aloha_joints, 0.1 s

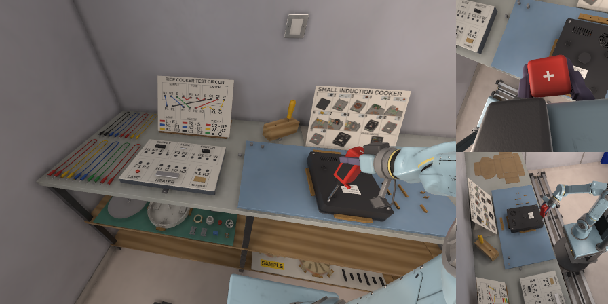R joints 59 -11 22 133 51 66 -125, 412 -65 265, 69 40 -60, 49 -87 -1, 41. Torso joints 403. Base. Camera 23 198 598, 74 12 -67, 16 -99 0
[1.026, -0.194, 0.381, 2.313, 0.891, 1.154, -2.178, 0.58, 0.403, 0.000, 0.000, 0.000]

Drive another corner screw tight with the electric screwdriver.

[1.025, -0.191, 0.380, 2.316, 0.895, 1.149, -2.185, 0.44, 0.404, 0.000, 0.000, 0.000]
